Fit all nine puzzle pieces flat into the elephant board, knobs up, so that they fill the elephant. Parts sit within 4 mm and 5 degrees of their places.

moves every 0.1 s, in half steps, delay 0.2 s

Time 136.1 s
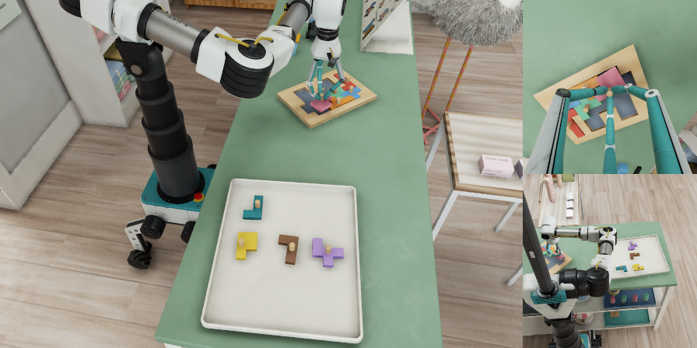C548 R544698501500600500409500541007t500489698i509504698m493505698e491621426

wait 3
Ri475487487
R500500502
hold
hold
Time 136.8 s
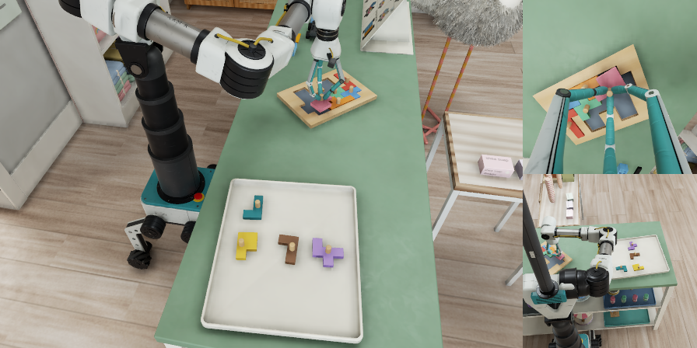C548 R544699501500600500409500541007t500489698i509505698m492505698e491621426

R498498502
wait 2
R498500504500504500500
R498502504500508500500
R498502506500512500500
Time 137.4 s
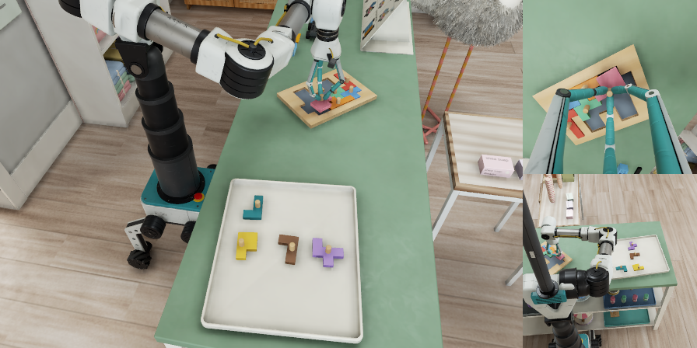C548 R544699501500600500409500541007t500489698i508505698m492505698e491621426

R498504506500512500500
R498506506500510500500
R498510504m521484489
R500514502
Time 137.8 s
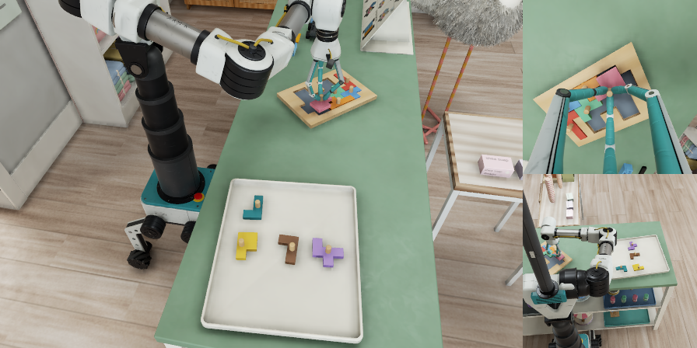C548 R544700501500600500411500546007t500489698i508505698m492505698e491622426

R500516502
R500514500
R502512500
R502508498
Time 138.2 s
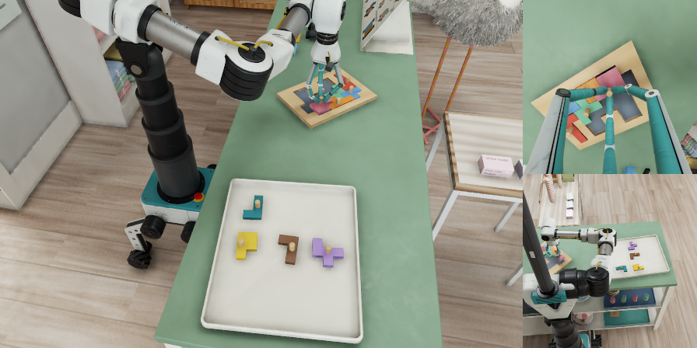C548 R544702501500600500412500548007t500489698i508505698m492504698e491623427

hold
hold
hold
Rt500509497i488493495m511492495
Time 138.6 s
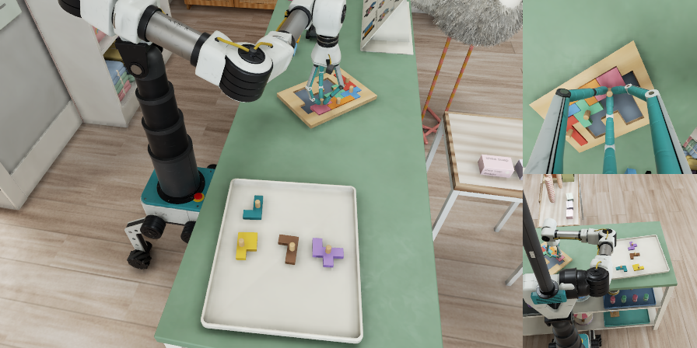C548 R544703501500600500412500548007t500489698i508505698m492504698e491624427

R498498502t500499500i500500501m501500500
Ri501500500m499500500
Rt500498500i501501500m499501500
Ri501501499m498501500
Rt500498500i502501500m498501500
R498496502t500491500i509505500m491505500
R498490502t500489501i510506501m490506501
R498476502i509505501m491505501e504482496
R498458500
